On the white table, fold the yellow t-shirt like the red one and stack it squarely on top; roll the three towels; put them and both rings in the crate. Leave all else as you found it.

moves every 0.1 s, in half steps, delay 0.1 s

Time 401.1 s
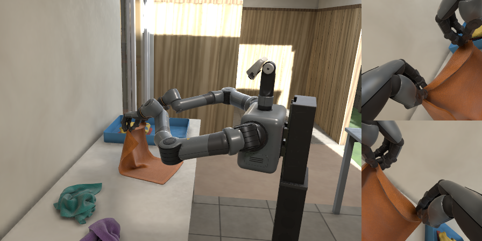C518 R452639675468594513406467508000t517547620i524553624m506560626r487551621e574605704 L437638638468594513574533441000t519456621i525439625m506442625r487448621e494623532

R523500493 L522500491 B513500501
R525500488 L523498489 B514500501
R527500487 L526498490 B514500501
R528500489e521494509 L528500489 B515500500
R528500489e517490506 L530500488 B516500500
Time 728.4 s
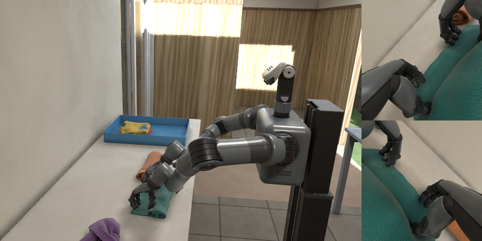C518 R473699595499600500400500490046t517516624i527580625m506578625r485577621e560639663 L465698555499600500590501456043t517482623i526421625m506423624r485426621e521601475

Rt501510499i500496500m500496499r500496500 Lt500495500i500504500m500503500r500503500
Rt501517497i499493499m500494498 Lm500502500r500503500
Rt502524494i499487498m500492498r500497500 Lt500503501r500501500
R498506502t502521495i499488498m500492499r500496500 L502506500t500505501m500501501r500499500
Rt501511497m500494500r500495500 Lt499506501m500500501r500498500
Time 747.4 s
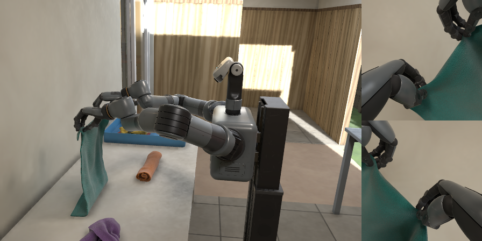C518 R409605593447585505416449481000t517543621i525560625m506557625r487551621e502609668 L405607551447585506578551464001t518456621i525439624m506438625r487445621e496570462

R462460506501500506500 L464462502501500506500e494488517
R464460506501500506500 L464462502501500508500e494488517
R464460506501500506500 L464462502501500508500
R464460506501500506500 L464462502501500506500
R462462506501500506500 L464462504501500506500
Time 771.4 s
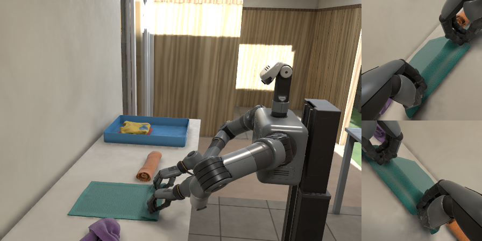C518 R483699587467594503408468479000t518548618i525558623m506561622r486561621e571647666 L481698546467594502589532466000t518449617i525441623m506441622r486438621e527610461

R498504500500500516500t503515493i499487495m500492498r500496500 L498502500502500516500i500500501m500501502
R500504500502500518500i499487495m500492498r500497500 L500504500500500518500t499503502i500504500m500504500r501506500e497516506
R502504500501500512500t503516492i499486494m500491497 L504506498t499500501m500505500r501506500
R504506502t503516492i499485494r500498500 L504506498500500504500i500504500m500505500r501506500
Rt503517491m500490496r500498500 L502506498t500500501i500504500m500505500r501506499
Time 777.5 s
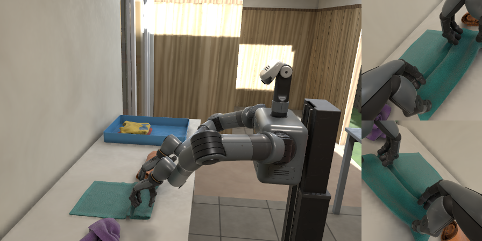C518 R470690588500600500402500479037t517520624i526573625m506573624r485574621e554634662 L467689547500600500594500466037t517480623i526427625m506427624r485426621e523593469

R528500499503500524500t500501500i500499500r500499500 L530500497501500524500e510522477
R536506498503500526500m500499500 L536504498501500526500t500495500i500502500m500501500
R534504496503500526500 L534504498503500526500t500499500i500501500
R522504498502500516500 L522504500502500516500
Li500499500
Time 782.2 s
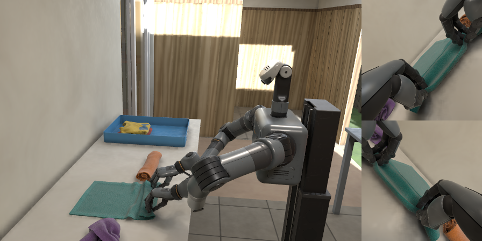C518 R479697588461592502410462477000t519544620i525561625m506558624r487554621e572648666 L477696546461592502587538468000t518457621i525440625m506441624r487447621e526611463

R528494497499500468500 L528494499499500468500m500510496e503460494
R526496497498502466500e484478504 L528498499498500466500e504464496
R518492498499502470500m500491496e474470505 L518496498499500470500t503474487e502466500
R504488500499500472500t503525487 L502490500499500474500i498521491m500510495
R490486501499500474500m500491496 L490484501499500476500r500501500
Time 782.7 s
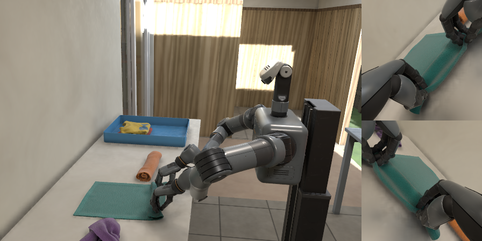C518 R487696587486599501403486478000t519544621i525561625m506558624r487553621e568641668 L484694546486599501594514468000t518458621i525441625m506442624r487447621e527602461

R486486500497500476500 L484484500497500476500
R486486500498500478500 L486486500497500476500i498522491
R488484499498500478500 L486486502499500476500t503473486
R484488502499500476500 L484490502499500476500
R480494502499502474500m500491496 L480496500497500474500m500510495
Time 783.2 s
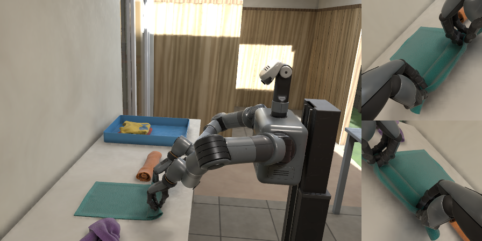C518 R484692587508600499403508478000t518544621i525561625m506558624r487553621e559634666 L482691546508600500594492467000t518458621i525441625m506443624r487448621e526593464

R476500503499502474500 L476500501497500474500
R476500501497500474500 L474500501499500474500e485470546
R476498501497500474500 L474500501499500474500e485476546
R476500503497500474500 L474498503497500474500
R478504502499500474500 L478502502497500474500
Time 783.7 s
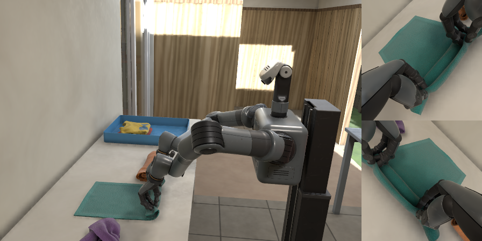C518 R479691588532595498407531478000t518544621i525561625m506558624r487553621e550631660 L476690546532595498589469467000t518458622i525441625m506443624r487448621e522585475

R480506500499502474500 L480508500497502474500
R482508500497502476500i498478491 L484510500497502474500
R482510500497500476500 L484510502499500476500
R482510502497500476500 L484510502499500476500
R484510502499500476500m500491496 L482510502497500476500
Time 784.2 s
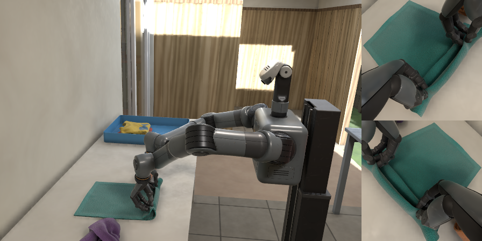C518 R475693588554584496417552478000t518543621i525561625m506557624r487553621e542630650 L472692547553585497579449467000t518458622i525442625m506443624r487448621e518592482

R488508501500500482500 L486508502498500480500
R494502499499500492500
Ri498478491 Lr500501500
R502498500
hold
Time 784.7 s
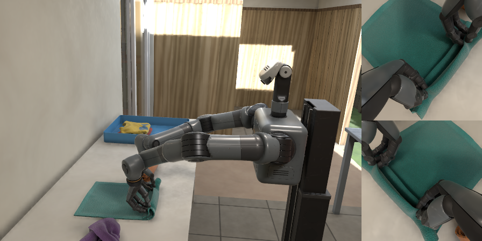C518 R472694588564576495425562478000t518543621i525560625m506557624r487553621e537630643 L469693547564576496572438468000t518459622i525442625m506443624r487448621e516599487

Rr500499500
hold
R500502500
hold
hold
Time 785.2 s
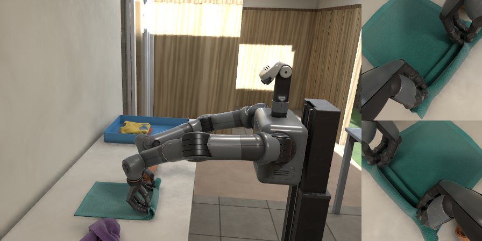C518 R472694588564577495424562478000t518543621i525560625m506557624r487552621e537630643 L470693547564577496572438468000t518459622i525442625m506443624r487449621e516599487

hold
hold
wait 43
R494498501 L494498501
R488498501 L488498501
R484498500 L486498502
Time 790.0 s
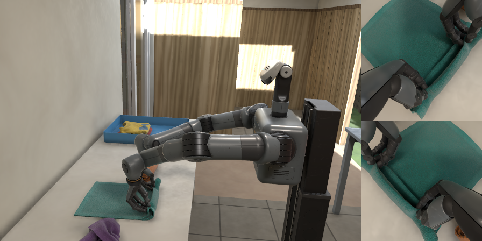C518 R472694588564577496424562478000t518543621i525560625m506557624r487552621e537630642 L469693547564577496572438468000t518459622i525442625m506443624r487449621e516599487

R484498502500500502500 L484498502500500502500
R484498502502500514500t502518492i499483493m500494497r500502500 L484500500502500514500t502479491i499516494m500507497r500498500e502486498
R484500502503500528500t500503499i499492497m500499499r499506500 L484502500501500528500t500495498i499506497m500501499r499494500
R490500501503500530500t499490502i500501499m500504500r499508500 L490498501501500530500t499508501i500498499m500495500r499492500
R496498500501500526500i500500499m500503500 L496498500503500526500t499508502i500499500m500498500r499493500
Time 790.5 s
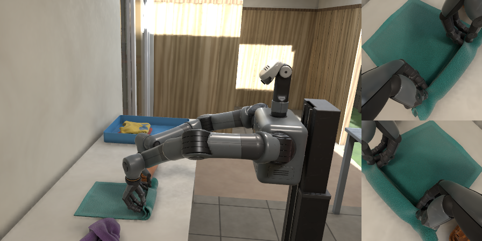C518 R467694589553584497417552478000t518542621i525560625m506558624r487555621e537630643 L464693547553584496579448467001t518459622i525441625m506442625r487446621e516597487

R496500500500500520500t498485502i500505499m500507500r499508500e515498527 L494500501502500522500t499513502i501494500m500494500r499491500
R494502501502500516500t499492501i500503500m500503500r500504500 L494502501502500518500t499507501i500496500m500497500r500495500
R494502501502500514500t500493501i501506501m500505501r499506500 L494500501502500514500t500507500i501494500m500494500r499493500
R496500500502500514500t500498500i500503500 L496500500501500512500t500501500i500498500m500498500r500498500
R496500500502500518500t500497500i500504500m500504500r500504500 L496500498500500516500t500503500i500496500m500496500r500496500e504480502
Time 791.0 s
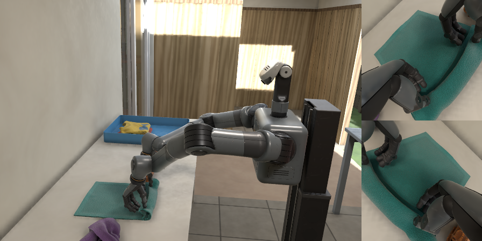C518 R465695589538592498410537479021t517528624i525565625m506565625r486565621e541630649 L462693548538592498587463467021t517472624i525435624m506435624r486435621e517592484

R496502502502500520500t500499500i500502500m500502500 L498502498500500520500i500498500
R498502500500500520500t500497500i500503500m500503500r500503500 L498502500502500522500t500503500i500497500m500496500r500496500
R498502500500500520500 L498504500502500520500m500498500r500498500
R496504500502500518500t500497500i500503500m500503500r500503500 L496504500502500518500t500503500i500497500m500497500r500497500
R496504500502500516500 L496504500502500516500t500503500
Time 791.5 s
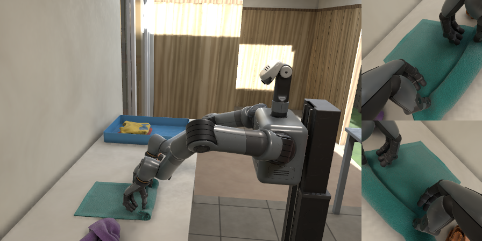C518 R463695589521598499404520479028t517524624i526569624m506569625r485569621e545632654 L460694548521598498592480466027t517475624i525431624m506431624r485431621e519588483

L498502500501500510500
R500500500500500504500 Le500500500
hold
hold
hold
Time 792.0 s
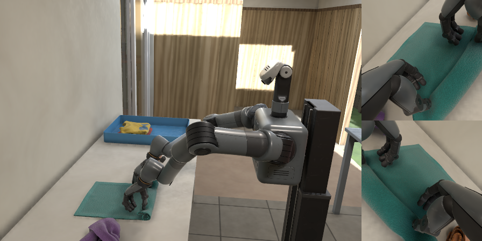C518 R463696589515599499403514479031t517523624i526571624m506571625r485571621e547633655 L460694548515599499593485466031t517477624i526430625m506429624r485429621e519589481

hold
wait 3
R500488500501500506500
R500476500501498512500
R500472500500496514500
R498472500499496512500
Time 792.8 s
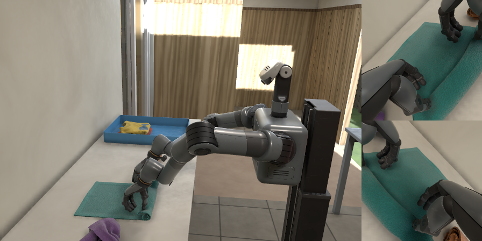C518 R462692589509600500403509478031t517523624i526571624m506571625r485571621e548633656 L460694548515599499593485466031t517477624i526430625m506429624r485429621e519590481

R498472500501496512500
R502474500502496514500t500499500i500501500m500501500r500501500
R518486498500498518500
R536500498500500522500t500498500i500502500m500502500r500502500e535512526
R544506499503500524500
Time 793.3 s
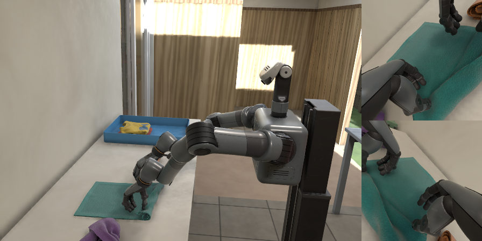C518 R464687589495600500403495476033t517522624i526572624m506572625r485572621e552633661 L460694548515599499593485466031t517477624i526430625m506429624r485429621e519589481

R546506497501500524500t500497500i500502500m500502500r500502500
R546506497500500522500t500498500
R542508497500500522500m500502500
R526514497502500520500t500499500i500501500m500501500r500501500
R512522499502500518500m500501500
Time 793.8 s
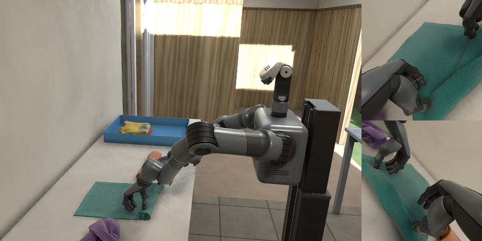C518 R475688588473596501406474476038t517520624i526574625m506574625r485574621e564639667 L460694548515599499593485466031t517477624i526430625m506429624r485429621e519589481

R506526499500500518500
R504528500500500516500t500501500i500499500m500499500r500499500
R502524500501500506500
R500522500500500498500t500502500i500498500m500498500r500498500
R500522500499498494500t500504500r501494500
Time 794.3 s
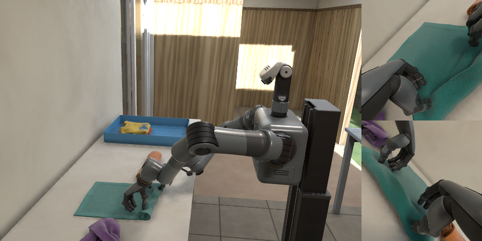C518 R476694588463593501410464476037t517520624i526573624m506574625r485574621e570647666 L460694548515599499593485466031t517477624i526430625m506429624r485429621e519589481

R500522500499500492500t500501500r500499500e492496499 L500498500
Rr500501500 L502488500501500506500
Rt501497500 L502478500501498512500
R498510502 L502476500501496512500
Rt501496501 L502474500499496512500
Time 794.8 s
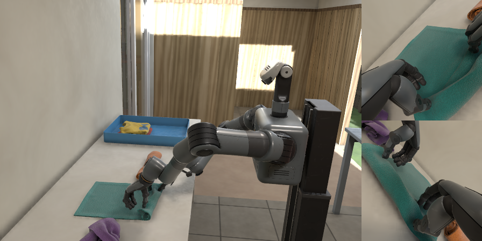C518 R476697588466594501409467476032t516524623i526572624m506573625r485573621e568646665 L460691548510600500594491467032t517477624i526430625m506429624r485429621e520589478

Rt502495501 L500474500500496514500
L504476500502498514500t500501500i500499500m500499500r500499500
Rt502494501 L520488498502498516500
L536500498500500520500t500502500i500498500m500498500r500498500e511516471
L542506497501500524500
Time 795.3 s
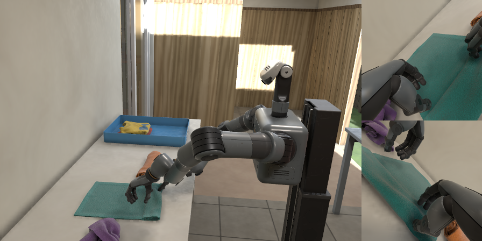C518 R476697588466594501409467476033t516523623i526572624m506573625r485573621e568646665 L463685548495600500595505470033t517478624i526429625m506428624r485428621e523590471

Rt502494502 L544508497501500524500t500503500i500498500m500498500r500498500
Rt502493502 L544506497500500522500t500502500i500498500
L540508498500500522500
Rt502493501 L524514499500500520500m500499500r500499500
Rt502492501 L510522499500500518500t500501500i500499500
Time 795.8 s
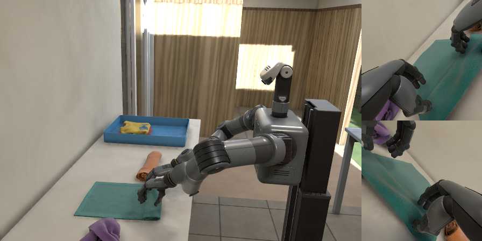C518 R476696588466594501409467476033t517523624i526572624m506573625r485573621e568646665 L474687547473596501592526470038t517480624i526426625m506426624r485426621e525597464

L504528500500500518500
L504528500502500516500t500499500i500501500m500501500r500501500e493528509
Rt502492500 L502524500501502506500t500499500e495514507
Rt502491500 L500522500500502496500t500498500i500502500m500502500r500502500
L498522502499500492500t500496500m500501500r500505500
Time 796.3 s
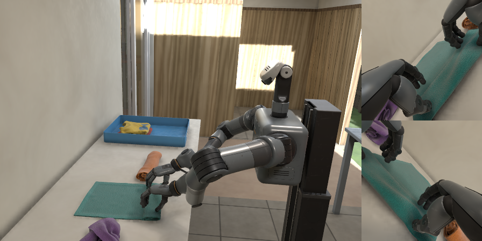C518 R475696588466594501409467476034t517522624i526572624m506573625r485573621e568646665 L475693547463593501588536469037t517480624i526426625m506426624r485426621e524605465

L498522500499500494500t500499500r500501500
L498514500500500496500
Rt502491501 Lt501502500
hold
Rt501491501 Lt502504500
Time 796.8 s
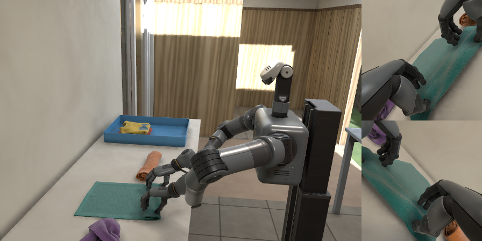C518 R476696588466594501409467476034t517522623i526572624m506573625r485573621e568646665 L475696547466594501589532469033t516477623i526427625m506427624r485428621e523606466

Rt500497501i500498500m500497500r500497500 Lt501500501i500502500m500503500r500503500
R500512500500500504500t500503500m500498500r501494500 L498508498500500504500t501498500m500501500r500505500
R500512502501500508500t501516496i499491498m500495498 L498508498501500510500t502490498i500506499m500503499
R498512502501500510500t503529491i499484496m500492497r500496500 L496510498501500512500t501498500i500504500m500503500r500502500
R494510501501500510500t504530489i499482495m500490497r500497500 L494508501501500510500t501496500i500503500m500502500r500503500
R494504501499500512500i499487496m500491498r500496500 L494506501501500510500t500505502i500500501r500502500
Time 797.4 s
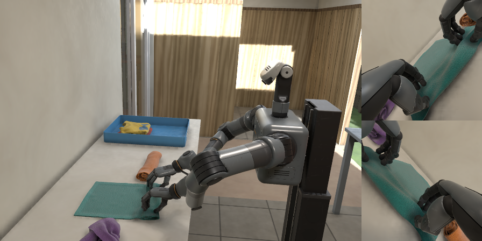C518 R476697588462592501410463475012t518537620i525563623m506567623r486567621e570648665 L474696547461592501588537469023t517470622i525432624m506430624r486432621e524608466

R498504502499500512500i499488496m500492498r500495500 L498506498501500510500t500501501i500504500m500504500r500503500
R498504500501500512500t502515494i499487496m500492498r500495500 L498506498499498512500t500501501
R496504500501500512500r500496500 L494510499500500514500t500500501i500505500m500504500r500503500e495514511
R494504503500500514500i499486496m500492498r500497500 L494510499500500514500t500500501m500504500
R496506502500500516500t502515494m500492498r500497500 L496508498500500516500t501494499i500505499r500505500
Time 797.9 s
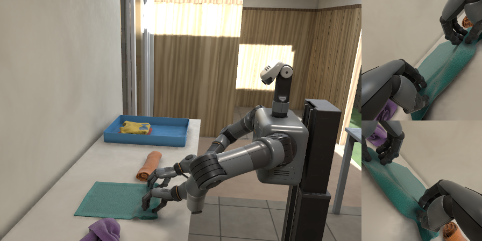C518 R475698588452587502415453475002t519543619i525561623m506562623r486560621e573652664 L473696547452588502583546470016t517468622i525436625m506435624r486436621e523611467

R496506500502500518500i499485495m500492498 L498508498500500518500t502482494i499512496m500506498r500505500
R496506500502500518500t501515494m500492497r500497500 L496508498500500518500t504473488i499518493m500509496r500505500
Rt501512496i499487496m500492498 L498506500501500512500t503480491i499513495m500508497r500504500
R500502500498500504500t500509497i499488497m500493498 L498502500501500506500t502490496i499509497m500504499r500503500
R500502502t500507498i499489497r500499500 Lt502495498i499508497r500503500
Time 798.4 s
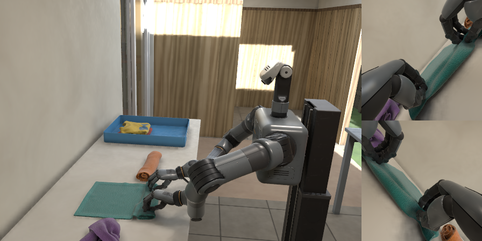C518 R473698588440580502422442475002t519543620i525561624m506561624r487556621e577656662 L472697547440580502576558470000t517452618i524445623m506444621r486442621e523616469

Rt501511496i499487496m500492497r500498500 L500500500t502492497i499510497m500502500r500503500
Rt502521490i498481492m500489495 Lt503484492i499515494m500505499
Rt502523489i498480492 Lt504482491i499516493m500506498r500502500
Rm500489495 Lt504482491i499516493
R500502502500500498500t503523488r500499500 L500500500500500498500i499516493m500506498r500502500
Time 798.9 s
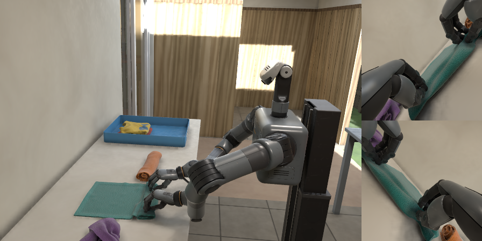C518 R474698588439579501423441475001t518543620i525561625m506560625r487554621e577657662 L472697547439579502575558470000t516451618i524446623m506446622r487447621e523616469

R500496502500502486500t503524488i498479491m500488495 L502496500498500486500t504482491i499517493
R500492500499502472500e471468513 L502490500499500474500r500502500e503462488
R502488498499500468500r500499500e464458516 L500486500501500468500i499518492m500507497e503454488
R502486500498500466500i498478491m500487494 L500486500498500466500t505481490e503456488
R502486500500500466500r500499500e477474509 L502486500498500466500r500501500e505456489
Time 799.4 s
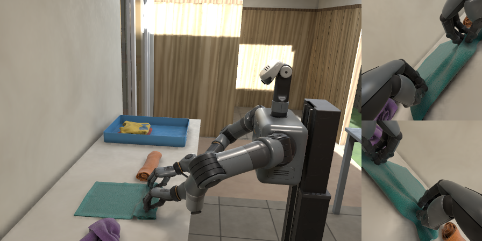C518 R474696588455589501413457476001t518543621i525561625m506560625r487553621e573651664 L473695547456590502585543470000t516451619i524446624m506446623r487449621e523610467

R502486498500500466500e462456506 L502486500498500466500t501507505i500503501m500502502r500503500e505456493
R500488498499500468500t503525487i498478491r500499500 L498486500499500468500r500503500e504458496
R496488500499502468500 L496490500499500470500t501505504i499506500m500504501e500460504
R498490498499502468500 L494490499499500470500t501500501i500505498m500502499r500497500
R496490500499502474500 L494492499499500474500t501500500i500504499
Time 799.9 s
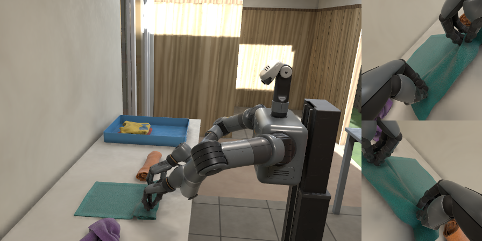C518 R475694588484599501404485476000t518543621i525559625m506559625r487552621e563641665 L474693547484599500594515469000t516457624i524447626m506448626r487452621e524599466

R498496500498500486500t503526487r500499500 L496496500t501500500i500501499
R500498500i498479491
L500498500500500500500t500499499i500501499
Rm500488495 Lt500500499i500500499
hold
